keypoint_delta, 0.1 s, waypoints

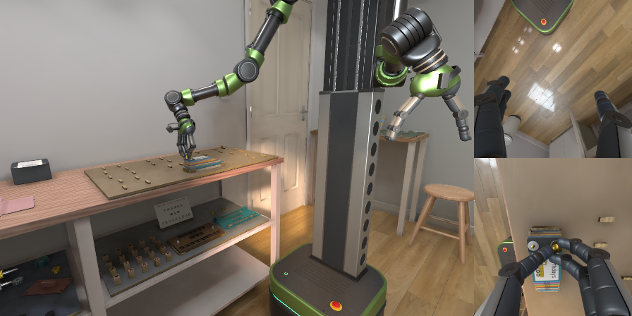R -220 208 1022, 0 100 0, -71 0 70, 0, tips 0 -8 144, 12 15 147, -12 -1 143. L 441 82 557, 0 100 0, 97 0 -25, 126, tips 0 75 145, 12 -74 147, -12 -74 147. Base. Camera 295, -1 22 98, 100 3 0

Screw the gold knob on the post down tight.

R500501500499499500499499500t500518490i500478491m500491495 L500500500501500502500500498 B500500500
